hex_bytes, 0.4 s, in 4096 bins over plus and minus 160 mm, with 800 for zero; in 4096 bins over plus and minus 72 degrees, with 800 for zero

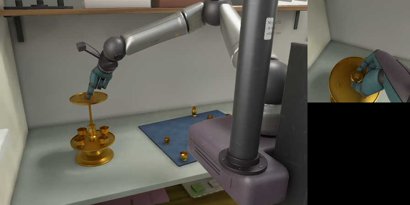R -248 302 948, -41 91 -9, -21 0 98, 14, tips 15 26 124, 15 66 126, 7 45 63, -10 43 56, -22 42 51. Base. Camera 569, 0 34 94, 100 1 0

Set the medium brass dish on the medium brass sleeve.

7967F88EC7F581A829FFF800800800800800800800800800800800800800800800800800800
